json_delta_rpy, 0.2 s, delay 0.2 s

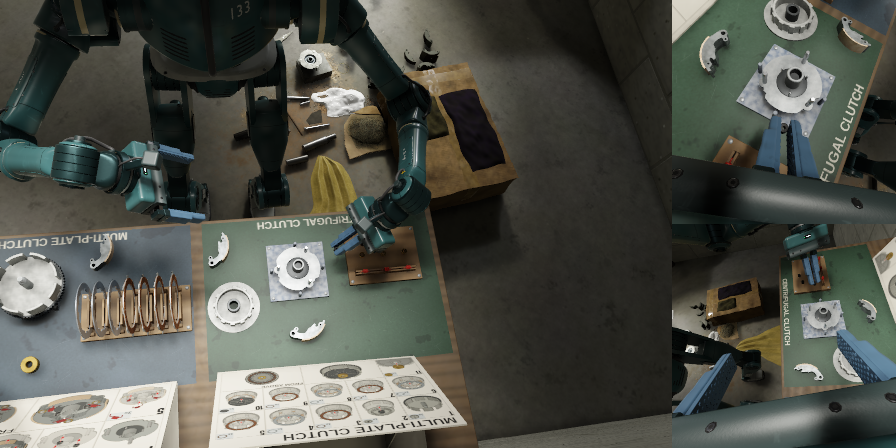R 424 -50 1107, -8 74 -67, 99 12 2, 110. L 494 236 912, 18 -60 -78, -96 -29 0, 9. Base. Camera 870 35 2036, -35 17 -92, 13 98 13

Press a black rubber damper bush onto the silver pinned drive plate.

{"left": {"position": {"x": 2.8, "y": -15.2, "z": -8.6}, "rotation": {"roll": -0.1, "pitch": -0.4, "yaw": -0.7}, "grip": 0.00}}
